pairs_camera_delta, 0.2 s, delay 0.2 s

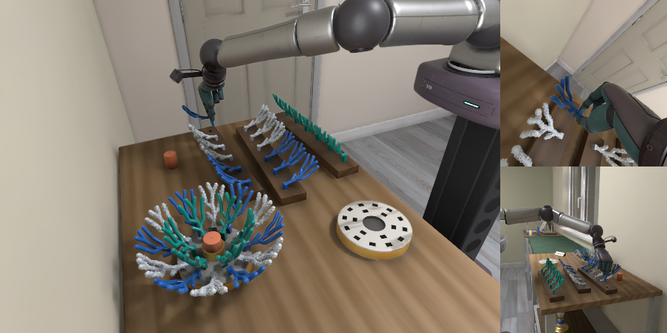R -121 -159 986, 10 81 58, -37 -51 78, 0, tips 15 37 124, 16 58 125, 6 44 66, -10 40 58, -22 41 53. Base. Camera 508, -6 -82 -57

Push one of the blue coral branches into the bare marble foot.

position x=+69 y=+19 z=-101 rotation rx=+0.5 ry=+6.2 rz=+5.4 grip=+1 thumb thumb_x=+1 thumb_y=+13 thumb_z=-4 index index_x=+2 index_y=-13 index_z=-6 middle middle_x=+0 middle_y=+0 middle_z=-3 ring ring_x=+0 ring_y=+1 ring_z=-1 little little_x=+0 little_y=+1 little_z=-3 | base forward=+0 left=+0 turn_left=+0.0
